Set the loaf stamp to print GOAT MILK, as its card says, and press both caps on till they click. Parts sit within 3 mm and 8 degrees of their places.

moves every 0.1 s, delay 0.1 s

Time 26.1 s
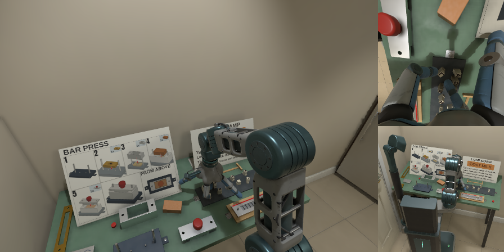C532 R518664371503600499530500595026t500477657i624500638m500523658r376500639e541562316

R500509500
R501506500
hold
R500500500
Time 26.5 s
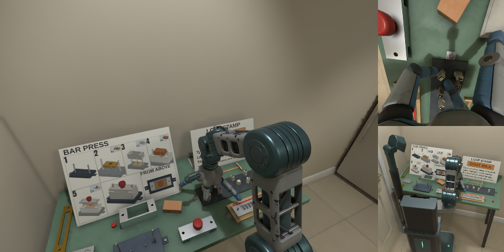C532 R518668371503600499530500595026t500477657i624500638m500523658r376500639e540563317

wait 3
Rt500504500m500495500
R500501500
Rt500504500m500495500
Rt500504500m500494500
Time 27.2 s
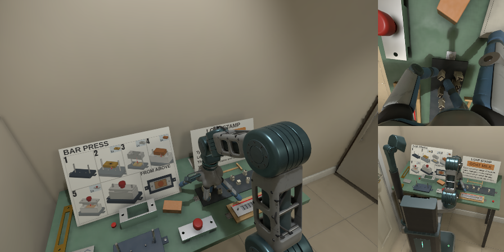C532 R518668371503600499530500595019t500481657i624500638m500519658r376500639e540563318

Rt500504500m500495500
Rt500504500m500494500
Rt500504500m500494500
R500497500t500501500m500499499
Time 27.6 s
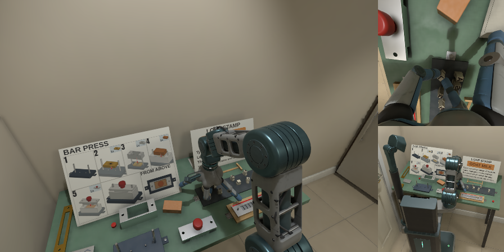C532 R518668371503600499530500595010t500485657i624500638m500514658r376500639e540563318

R500489500t500502498i499500501m500495496r501500501
R500481500i497500503r503500503
R501478500500499500500t500504498i495500504m500493497r505500504
R501479500500497500500t500504499i495500504m500495498
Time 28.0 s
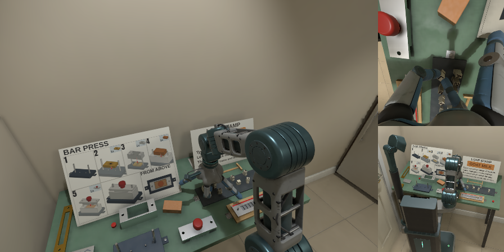C532 R518662371503600499530500595009t500485657i622500640m500513657r378500640e542561314

R505486498501491500500i496500503m500495499r504500503
R510494496501482499500i494500505r506500505
R517499493501470499500i494500505m500494498r506500505
R522500492501460498500
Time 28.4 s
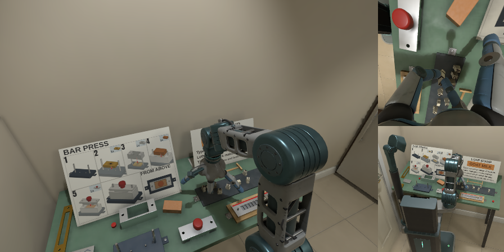C532 R522658370504600501511499599008t500486657i616500645m500513658r384500645e545560309

R527500490502453497500i499500500m500494497r501500500
R529500489502448496500i503500498r498500499
R530500489501446496500i502500498r499500499
R530500489501446495500i498500501r502500501
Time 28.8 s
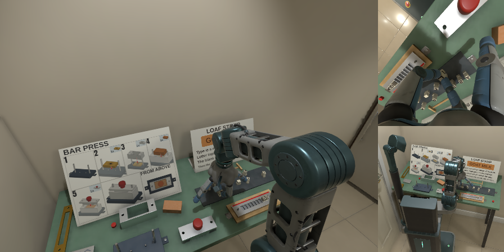C532 R532658367505600506452497587008t500486657i614500647m500513658r386500647e549559302

R530500489501446493500i499500501r501500500
R529499489501447492500i497500502r502500501
R528500489501449492500
R526500490501453492500i500500499
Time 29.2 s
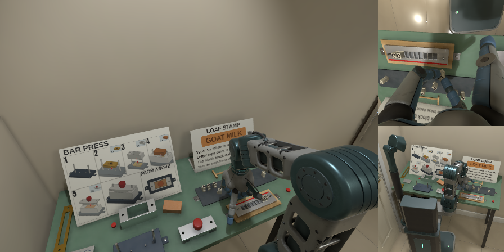C532 R544658362506599512404503526008t500486657i613500647m500513658r387500647e554559292

R521500492501462493500i499500500
R515501494500473494500
R509505496500484496500
R504509499500493498500
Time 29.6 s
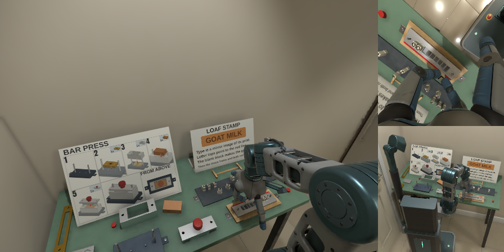C532 R554658359507598517405512470008t500486657i611500648m500513658r388500647e557559285

R501513499
R500513500500500500500
R500508500
R500503500
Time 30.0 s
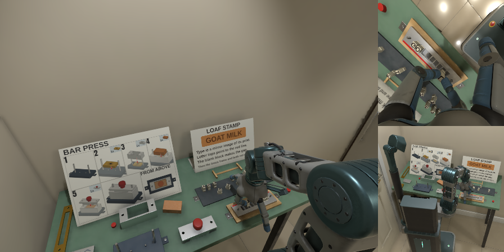C532 R555663358508598518408514464008t500486657i611500648m500513658r388500647e557559287

hold
hold
hold
R499503500
R499505500
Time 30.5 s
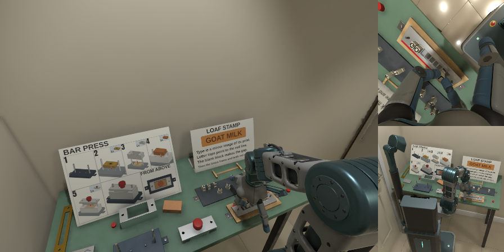C532 R555664358508598518408514464008t500486657i611500648m500513658r388500647e557559288

R499504500500499500500
R500502499
R499501498
R498501497
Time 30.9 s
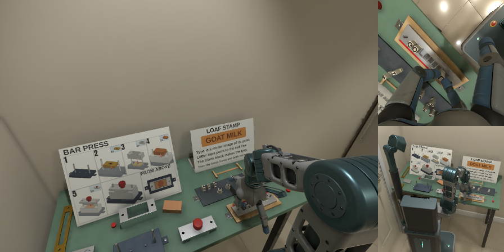C532 R555665358508598518408514463008t500486657i611500648m500513658r388500648e556559289

R499501498499500501500
R500502500497500502500
R502503502494500504500
R503503504491500505500e504504518
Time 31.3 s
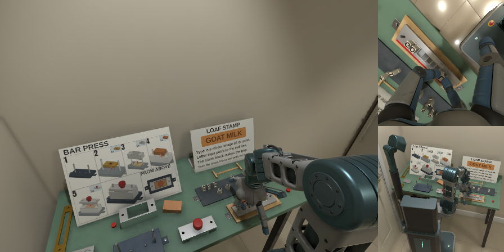C532 R554666358506599515408511463008t500486657i611500648m500513658r388500648e556559289

R503504504491500505500
R502504503493500505500
R501502503496500503500
hold
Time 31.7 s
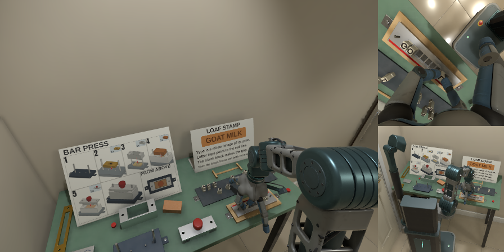C533 R555667359499600504407500462008t500486657i611500648m500513658r388500648e558560297

hold
hold
R500501500t500502499m500495498
Rt500501499m500498499
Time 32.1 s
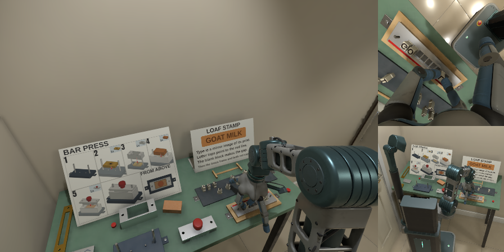C532 R555668359498600503407500462008t500486657i611500648m500513658r388500648e558561298

R500499500t500499500m500501500
R500495500t500497500m500503500
R500488500t500495500m500505500
R500483501t500491500i506500496m500510499r494500496
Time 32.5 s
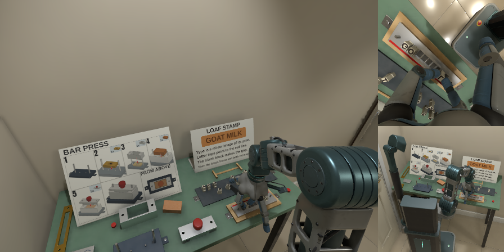C532 R555665359498600503407500462014t500483657i611500648m500516658r388500648e558560296

R499487507500501500500t500494500i508500494m500508499r491500493
R499494515499501500500t500497500i510500492r491500493
R500499529498502499500m500501500r493500494
R500500541499503499500
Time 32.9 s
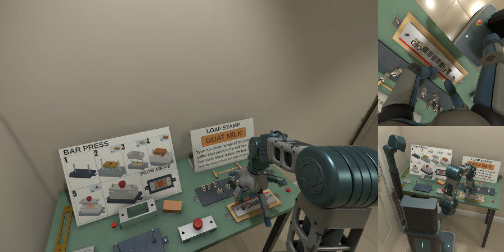C532 R555661364499600503407500463027t500477657i620500641m500523657r380500641e558560298

R499501549499504500500i502500499
R500501550499504499500
R500502543499503499500i502500499r499500499
R499503532500503499500
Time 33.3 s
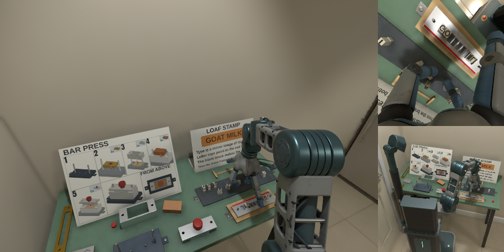C532 R555662383500600500405500468027t500477657i623500639m500523657r377500639e555565316

R500503518
R500503508
R500502502
hold
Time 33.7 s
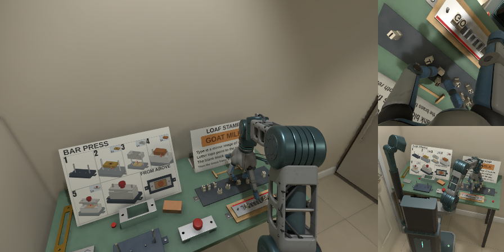C532 R555663391500600500404500471027t500477657i624500638m500523657r376500638e554568325

hold
hold
hold
R500506500
R500511500500499500500
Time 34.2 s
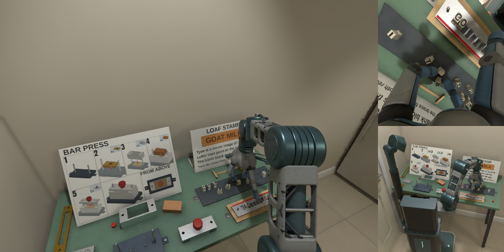C532 R555663391500600500404500471027t500477657i624500638m500523657r376500638e554568325

R499513500
R499511500500499500500
R500507499
hold
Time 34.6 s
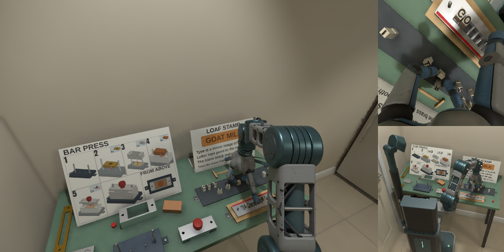C532 R555668391500600500405500469027t500477657i624500638m500523657r376500638e554569327

R500500500
hold
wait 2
Rt500505500m500495500
R500501500
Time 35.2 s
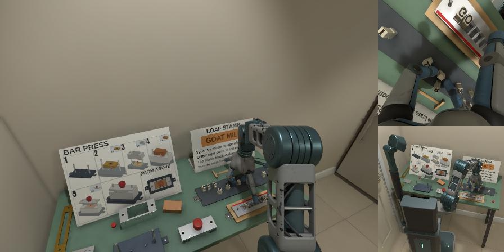C532 R555669391500600500405500469025t500478657i624500638m500522658r376500638e554569327

Rt500505500m500495500
Rt500505500m500495500
Rt500505500m500495500
Rt500505500m500495500
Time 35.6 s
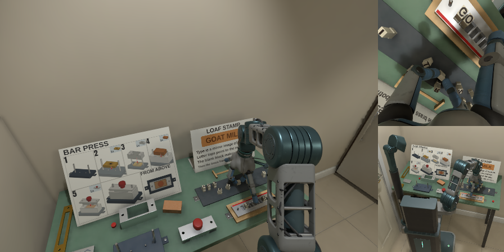C532 R555669391500600500405500469014t500484658i624500638m500517658r376500638e554569327

R500499500t500501499m500498499
R500497500t500503498i498500502m500495497r503500503
R500490500i496500503r505500504
R500481500t500504498i495500504m500493497r506500505
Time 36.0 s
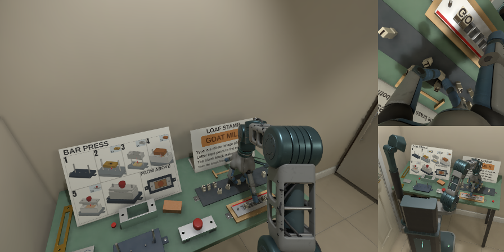C532 R555667390500600500405500469011t500485657i622500640m500515658r378500640e554569326

R500477499500501500500i495500504r507500505
R500479498500503500500t500504499i493500505r505500504
R502486494501509500500
R504494489502518499500i494500504r503500503
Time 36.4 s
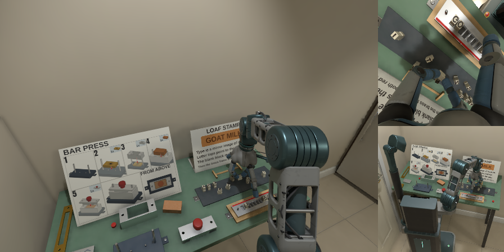C532 R555659390500600501404500473011t500485658i616500645m500515658r384500645e554567323

R507499480503530499500r504500503
R509500473504540499500e505492470
R512499468506548500500
R512499466507551501500
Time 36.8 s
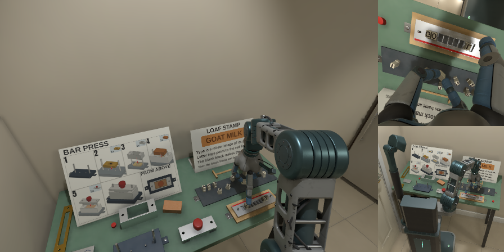C532 R559658379504600507405501531011t500485658i612500647m500515658r389500648e556562310

R511500466507551502500
R511500468507548502500
R509500474506540502500
R507501481505530502500
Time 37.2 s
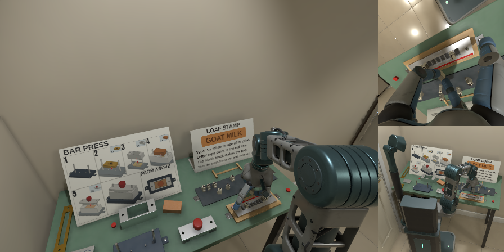C532 R563658367508599513441494581011t500485658i612500647m500515658r389500648e556559297

R504505489503518502500
R502509494501508501500
R501512498
R500513499499500500500
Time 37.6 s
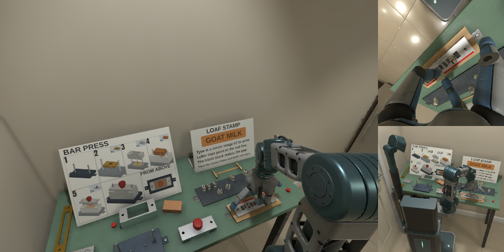C532 R565661363509598515462489592011t500485658i612500647m500515658r389500648e557559291

R500509500
R500504501500500500500
R500501500
hold
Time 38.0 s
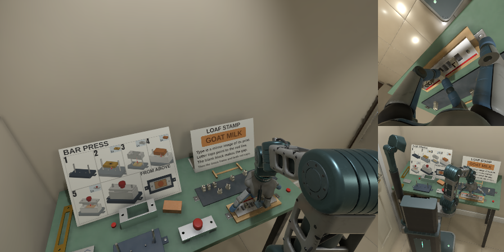C532 R565664363509598515462490592011t500485658i612500647m500515658r389500648e557559294

hold
R500502500
R500504500
R500504500
R500503500
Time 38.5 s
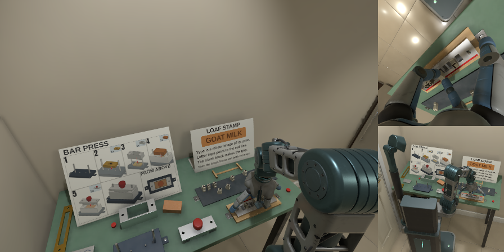C532 R565665363509598515462490592011t500485658i612500647m500515658r389500648e557559295

R499501498
R498501497
R499501497499501501500
R500501500497501502500
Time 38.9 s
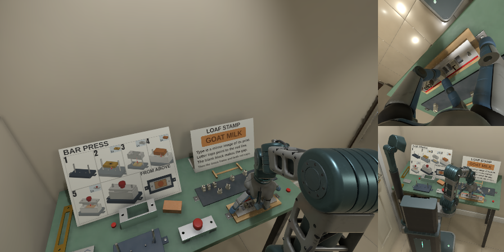C532 R565666362509598515462490592011t500485658i612500647m500515658r389500648e557559295

R502502502494500504500
R503504504491500505500
R503504504491500505500
R502503503493500504500
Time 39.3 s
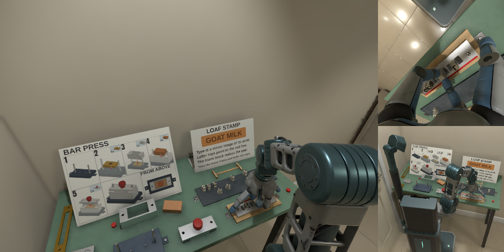C532 R565667363503600505463497593011t500485658i612500647m500515658r389500648e558560302

R501502501496500503500
R500501501
hold
hold
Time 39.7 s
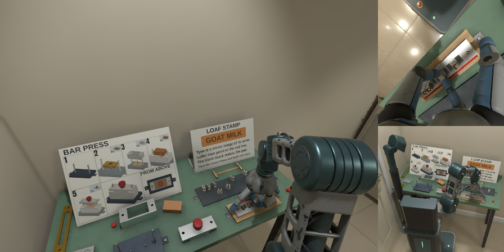C532 R566668363500600499463500593011t500485658i612500647m500515658r389500648e558561305

R500500500m500495498
Rt500501499m500498499
R500498500t500499500m500501500
R500495500t500497500m500503500
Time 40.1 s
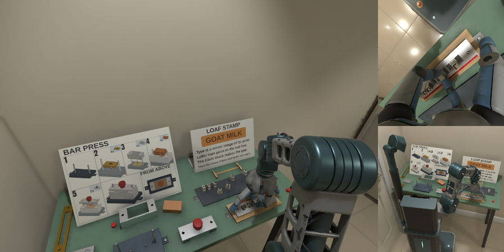C532 R566668363500600500463500593013t500485658i612500647m500516658r389500648e558561305

R500488500t500495500m500505500
R499483500t500492499i506500496m500508499r494500496
R495486502t500494500i508500494m500505500r491500493
R489493504t500497500i508500494m500503500r490500492
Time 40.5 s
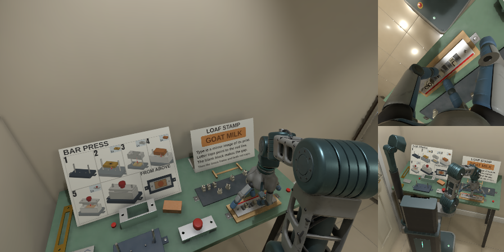C532 R565662364500600500463500593026t500477657i616500645m500523658r384500645e558560302

R477498508i507500494r493500494
R465499513i505500496r495500496
R452500517i504500497e488502516
R443500520
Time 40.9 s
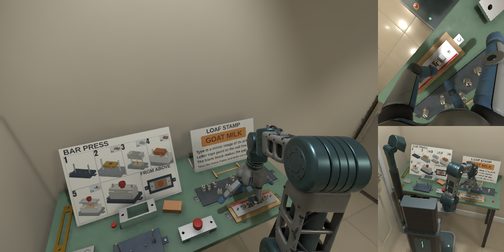C532 R554662368500600500463500593027t500477658i622500639m500523658r377500639e555560304

R440500521
R439500522
R444500520
R451500517
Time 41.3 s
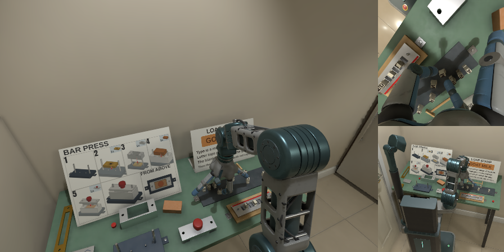C532 R528662376500600499463501593027t500477658i624500638m500523658r376500638e546562314

R463502513
R475504508
R488504504
R495503502
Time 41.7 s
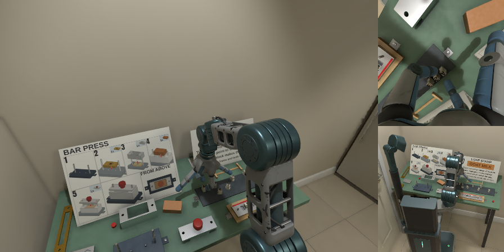C532 R514663381500600499463501593027t500477658i624500638m500523658r376500638e538563322

R499502501
hold
hold
hold
hold
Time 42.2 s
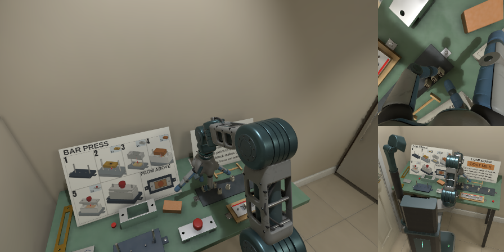C532 R513664382500600500463500593027t500477658i624500638m500523658r376500638e537564323

R500504499501499500500
R501509499
R501511499500499500500
R500510500
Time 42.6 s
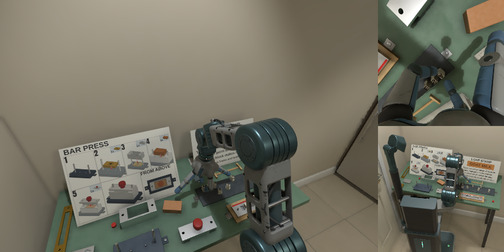C532 R514666381500600500462500593027t500477658i624500638m500523658r376500638e537564323

R500506500500499500500
hold
R500500500
hold
Rt500505500m500494500
hold
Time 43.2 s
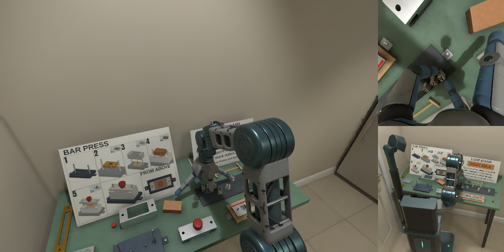C532 R514668381500600500461500592027t500477658i624500638m500523658r376500638e537564325

R500501500t500505500m500494500
Rt500506500m500494500
Rt500505500m500494500
Rt500506500m500494500
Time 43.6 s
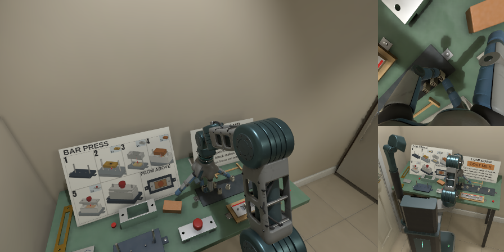C532 R514668381500600500461500592015t500483658i624500638m500517658r376500638e537564325

Rt500502498m500496497
R500499500t500503497i497500503m500494496r503500502
R500498500i495500504r504500504
R500490500i495500504r506500505
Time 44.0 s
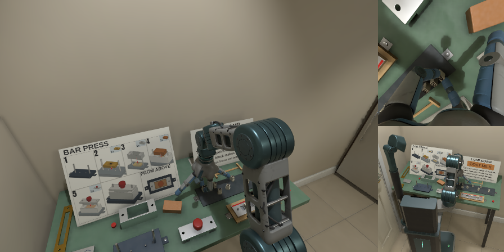C532 R514668381500600500461500592011t500485658i623500639m500515658r377500639e537564325

R500481500t500503499i496500504r507500505
R501477500i493500505m500495498r505500504
R503478500r505500504
R511486497500500501500i497500503r504500503
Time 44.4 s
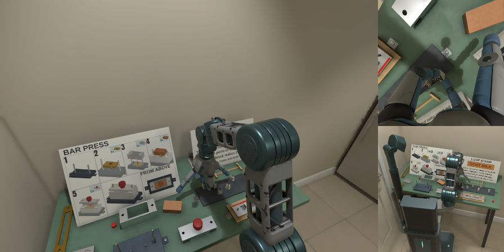C532 R514662381500600501461499592011t500484657i617500644m500515658r384500645e538563322

R521494494i497500502
R536499491500501503500
R548500488501501504500i499500500
R558500485501501505500i499500500
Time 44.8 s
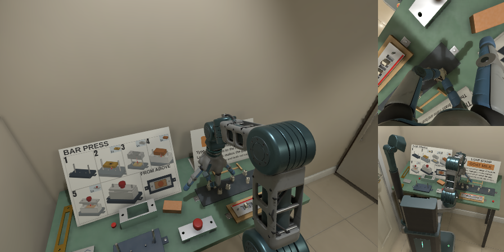C532 R526658378497600501462498592011t500485657i612500648m500515658r388500648e546561314

R562500483501500505500
R563500484501500505500e530501478
R562500484501501505500
R558500484501501505500
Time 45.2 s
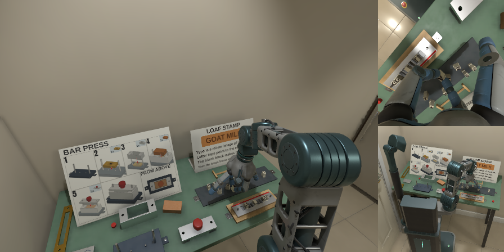C532 R551658372489599503463493592011t500484657i611500648m500515658r388500648e558561305

R551500486501501504500
R539500490
R527501493500500502500
R513504497500500501500
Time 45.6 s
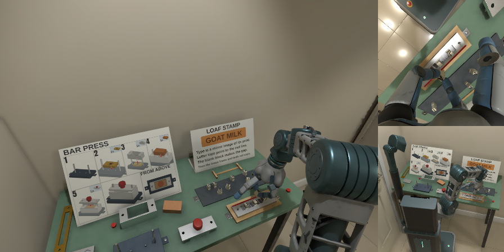C532 R569658367484599505464490593011t500484657i611500648m500515658r388500648e564562302

R505506499
hold
R500502500
hold
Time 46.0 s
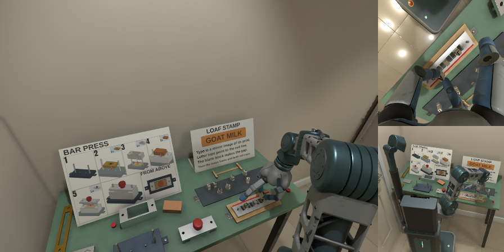C532 R573660366483599505464490593011t500484657i611500648m500515658r388500648e566562302

hold
hold
R500503500501499500500
R500506500502499501500
R499509500
